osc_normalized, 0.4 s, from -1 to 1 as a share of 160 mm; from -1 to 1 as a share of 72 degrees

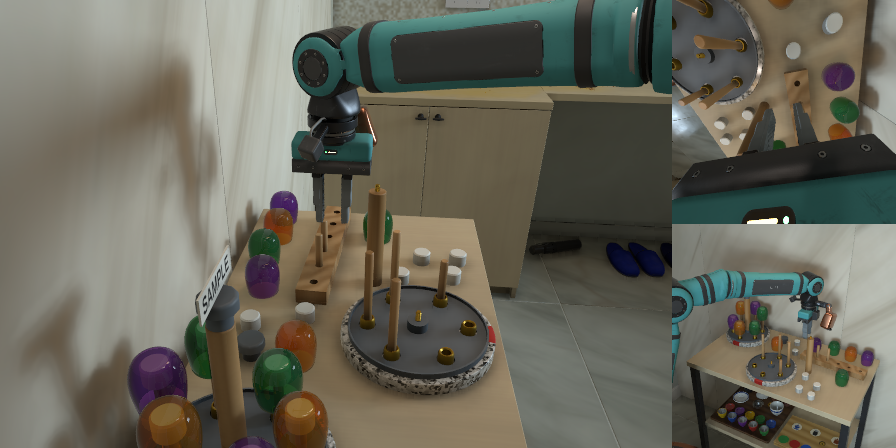R 658 -376 931, 0 0 -100, 100 -6 0, 26. Camera 621 371 1316, 4 -88 -47, -100 -4 0

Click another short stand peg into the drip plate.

[0.112, -0.212, -0.206, 0.000, 0.000, 0.000, 0.52]
